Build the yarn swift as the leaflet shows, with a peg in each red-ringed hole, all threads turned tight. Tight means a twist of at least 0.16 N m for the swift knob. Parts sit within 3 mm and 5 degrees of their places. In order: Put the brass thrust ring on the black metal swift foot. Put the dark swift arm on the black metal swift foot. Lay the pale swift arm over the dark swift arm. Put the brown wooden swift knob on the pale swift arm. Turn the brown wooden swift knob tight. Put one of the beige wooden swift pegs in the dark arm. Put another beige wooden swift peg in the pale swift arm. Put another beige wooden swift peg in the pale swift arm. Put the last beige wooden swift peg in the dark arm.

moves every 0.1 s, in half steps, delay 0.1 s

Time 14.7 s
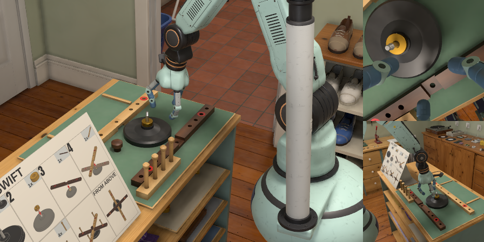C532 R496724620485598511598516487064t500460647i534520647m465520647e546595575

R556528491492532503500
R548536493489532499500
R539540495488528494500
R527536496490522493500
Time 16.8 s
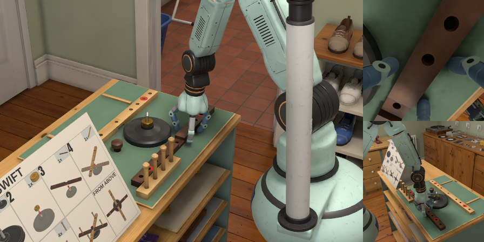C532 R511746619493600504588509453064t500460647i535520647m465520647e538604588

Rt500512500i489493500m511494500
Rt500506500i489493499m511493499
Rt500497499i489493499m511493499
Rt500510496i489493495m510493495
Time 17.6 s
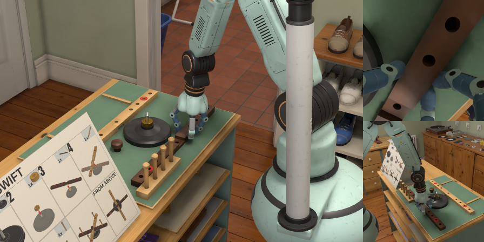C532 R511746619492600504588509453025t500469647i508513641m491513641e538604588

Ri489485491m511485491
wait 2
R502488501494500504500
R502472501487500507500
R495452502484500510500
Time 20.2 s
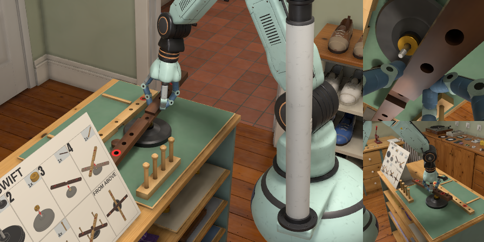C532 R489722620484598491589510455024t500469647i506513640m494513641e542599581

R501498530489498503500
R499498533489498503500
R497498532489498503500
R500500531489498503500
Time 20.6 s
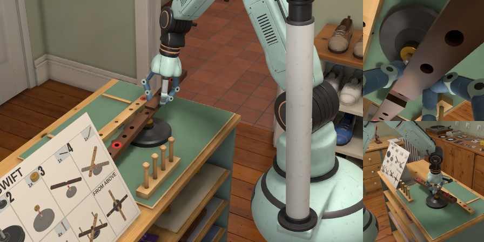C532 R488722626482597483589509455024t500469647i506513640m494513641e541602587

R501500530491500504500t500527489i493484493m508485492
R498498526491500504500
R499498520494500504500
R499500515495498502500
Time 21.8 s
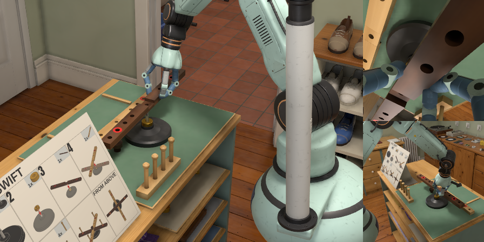C532 R488722635478594473589508455024t500469647i506513641m494513641e539608596

R500518500
R502516501
R502514501
R500516500i494483493m508484492
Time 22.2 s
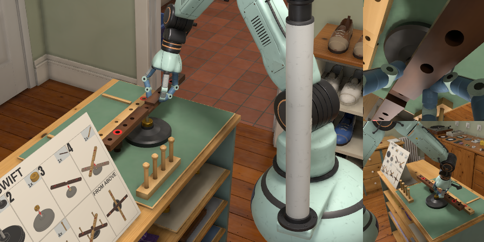C532 R488726635478593471589507455024t500469647i506513641m494513641e538610598

R500518500
R500520500
R500520500
R500522500
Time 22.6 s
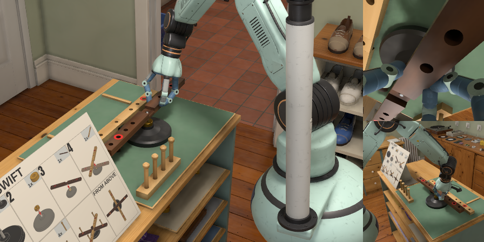C532 R488730635478593471589507455024t500469647i506513641m494513641e537612600

R500522500
R500516500
R500508500
hold
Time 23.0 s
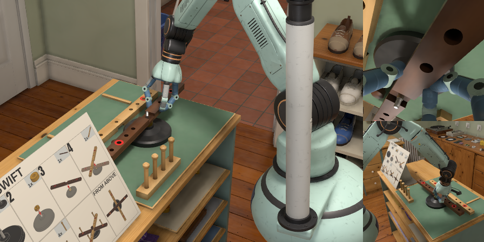C532 R488734635478593471589507455024t500469647i506513641m494513641e536613602

hold
Rt500521492i493490494m508492494
Rt500507498i498495498m502496498
Rt500499500i501500500m499500500
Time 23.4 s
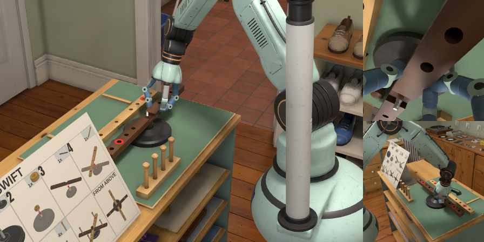C532 R488734635478593471589507455024t500469647i506513641m494513641e536613602

R500500500t500497500i503501500m497501500
Rt500496500i504502501m496502501
Rt500492500i519507504m482507504
Ri521505505m480505505
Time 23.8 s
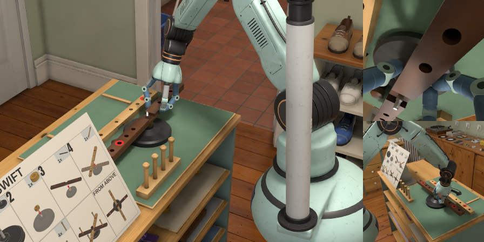C532 R488734635478593471589507455032t500464647i510515642m490515641e536613602

Rt500500499i517503504m483503504
Rt500500499i512502502m487502502
R500498500
R501490498t500499500m495501500
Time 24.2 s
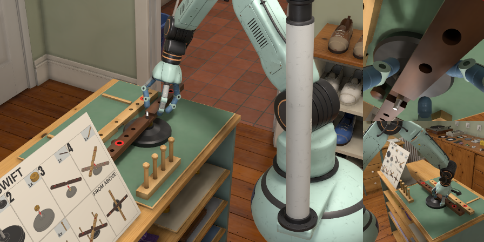C532 R488734635478593471589507455059t500460646i531519646m469519646e536614602

R503470499i502501500
R500452500502496501500t500503500i499499500m501499500
R495446497512478508500t500504500i494496499m506496499
R488448494523458516500t500502500i499499500m501499500
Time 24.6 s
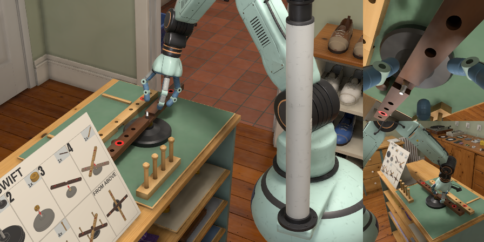C532 R488727635478593472590509458061t500461646i533520647m467519646e538610599

R476464490531444518500t500506499i493495498m507496498
R469480486535436520500t500500501i502501500m498501500
R463492485537432519500t500499501m498501501
R460498486539428516500i504502501
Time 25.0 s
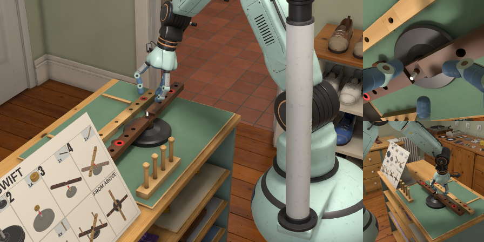C532 R481720632473595485595529512055t500464647i530518646m470518646e540604590

R460502486539426511500t500499500
R461506484538426508500
R459508484538424504500
R460512486538424501500
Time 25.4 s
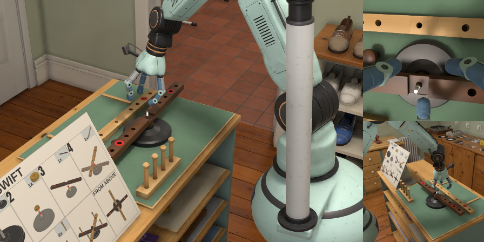C532 R473721630472596496574525562058t500463647i532518646m468518647e538603586

R460514486536420496500
R460516486533420492500
R460518486529422488500
R460520486526422484500
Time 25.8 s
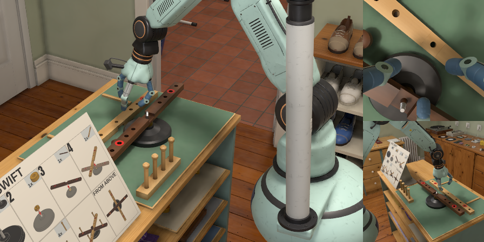C532 R464724627476597504524502597058t500463647i532518646m468518647e533605584

R462520487522422482500
R463522488519422480500
R465524489513420480500
R465526489507420481500
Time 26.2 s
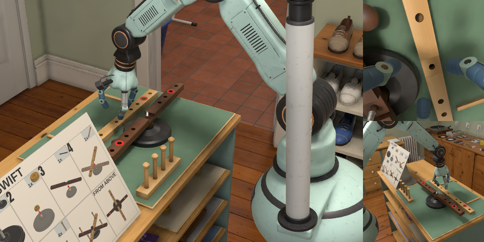C532 R456729625486599508463488592058t500463647i532518646m468518647e524611584

R467528490502424483500
R472528493498428486500
R479522494497444489500
R486514497497464492500
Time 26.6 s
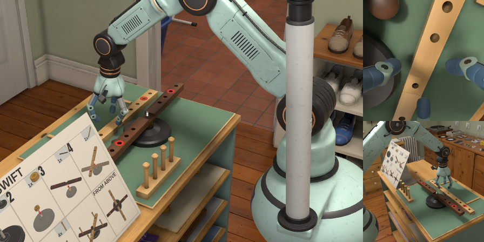C532 R450735623495600503419495558058t500463647i532518646m468518647e515620586

R494506499499480497500
R498502499500494500500
hold
hold
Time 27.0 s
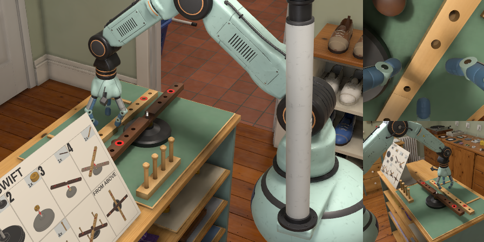C532 R449736622498600501412497547058t500463647i532518646m468518647e513623586

R496512512
R492526521501500503500
R495534515
R497534505
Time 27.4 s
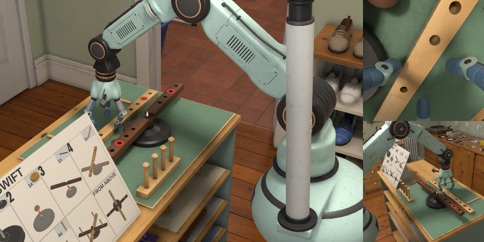C532 R448741625497600501412496547058t500463647i532518646m468518647e511627588

R499530502502500501500
R500524500
R500514500
hold
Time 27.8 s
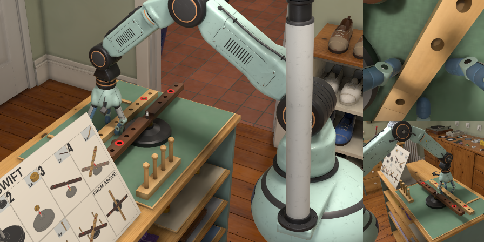C532 R448746625496600502412496547058t500463647i532518646m468518647e509629589

R500500500
Rt500506500i495497500m505497500
Rt500513500i490494500m511494500
Rt500510500i490494500m511494500
Rt500497499i490494500
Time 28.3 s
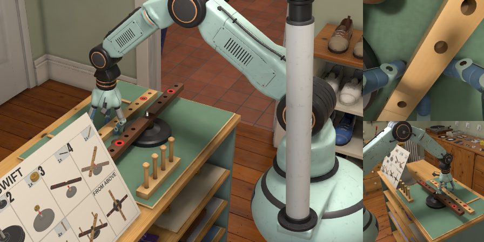C532 R448746625496600502412496547045t500469648i527516647m474516647e509629589

Rt500504498i497497499m502497499
Rt500515495i491493495m510492495
Rt500524492i481488489m520487488
Rt500528488i475484484m526483483
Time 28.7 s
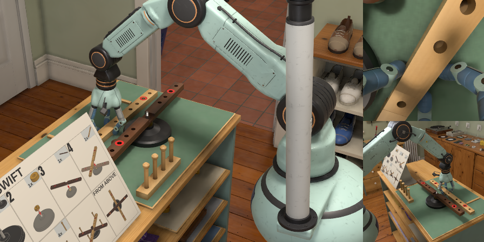C532 R448746625496600502412496547037t500469647i520515646m480514646e509629589

Ri481483487m520483486
Ri491484492m510483492
Ri496483495m506482494
Rt500527489i490485492m512485491
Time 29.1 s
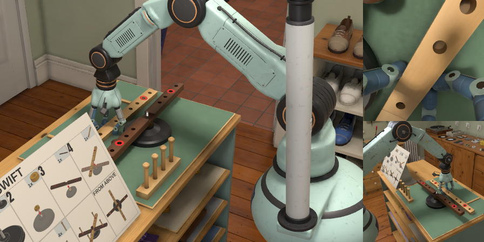C532 R448746625496600502412496547026t500470647i508514641m492514642e509629589

hold
R500496500
R500486500503500499500
R500472500506502496500
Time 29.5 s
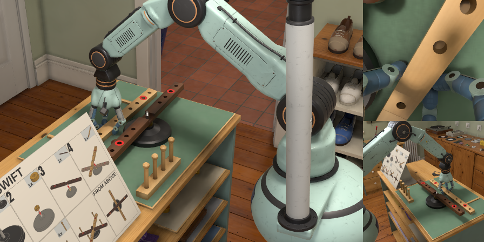C532 R448745625497600503412496547025t500470647i508514641m493514642e510629589

R499462497509502496500
R499458497510502494500
R501460498509502496500
R500470500506500496500
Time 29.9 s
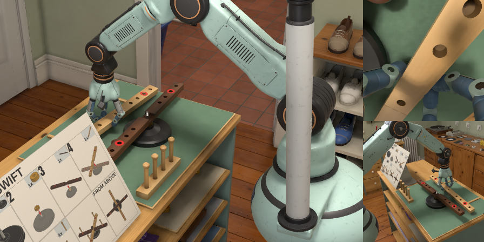C532 R447738625500600509413495548025t500470647i507514641m494514641e511626586

R500484500504500497500
hold
hold
R503486499501494498500
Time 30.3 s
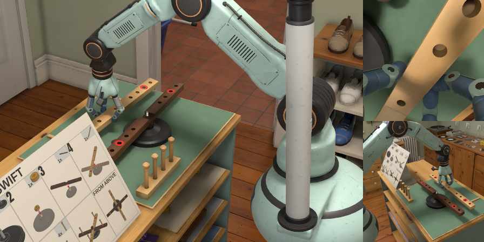C532 R448735625501599511413495548025t500470647i507514641m494514641e512624585

R507470499501488498500
R515466497501478498500
R521468495499470497500
R526472493500464496500
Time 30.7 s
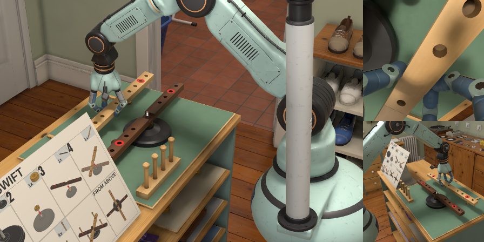C532 R450729625500599511407496537025t500470647i507514641m494514641e514620584

R528472494502464496500
R530474493501464498500
R530474493501462498500
R530476493502464496500
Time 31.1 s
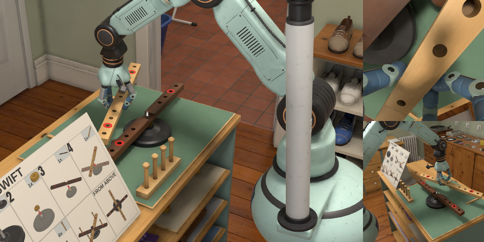C532 R456724623499599511401498510025t500470647i507514641m494514641e520613582

R533478492500464496500
R535480493500464496500
R535480493502464496500
R536482491502462496500
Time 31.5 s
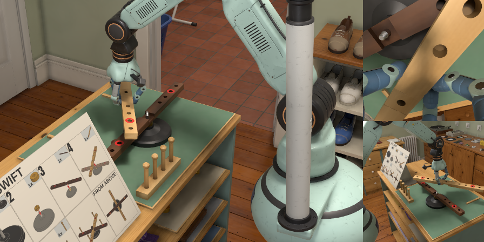C532 R463719622498599511402500482025t500470647i507514641m494514641e526607580

R536486491502464496500
R538488492502464496500
R538490492502464496500i492484492m509484491
R539494490504464497500
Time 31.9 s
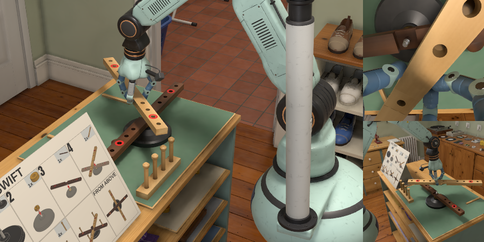C532 R472716620497599511412503452025t500470647i507514641m494514641e534601576

R539500490504464497500
R538504492502462496500
R538510492502462496500
R535516493502464496500
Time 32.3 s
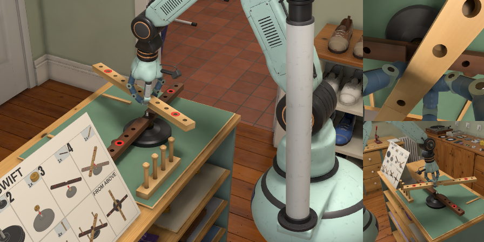C532 R479717618496599511427505432025t500470647i507514641m494514641e538598575

R530522493504464497500
R525524495504466497500
R521524495503468499500
R515520497501476498500
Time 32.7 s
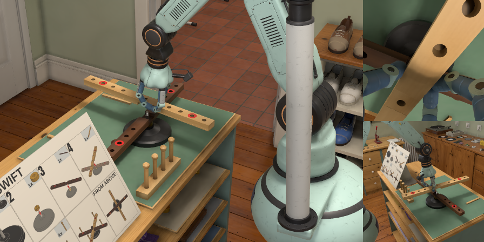C532 R486722617495599512448507415025t500470647i507514641m494514641e540597574

R510514498501484498500
hold
hold
hold
